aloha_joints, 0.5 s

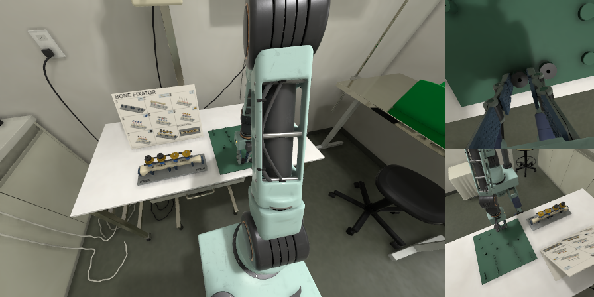R joints 4 27 -12 126 10 29 -23, 403 -101 800, 0 -1 -100, -1 -100 1, 27. Torso joints 289. Base. Camera -4 115 1421, 62 -16 -77, -26 -97 0
[0.078, 0.463, -0.205, 2.192, 0.174, 0.499, -0.410, 0.19, 0.289, 0.000, 0.000, 0.000]

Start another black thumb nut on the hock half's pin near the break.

[-0.074, 0.264, -0.238, 2.144, 0.079, 0.743, -0.210, 0.00, 0.289, 0.000, 0.000, 0.000]
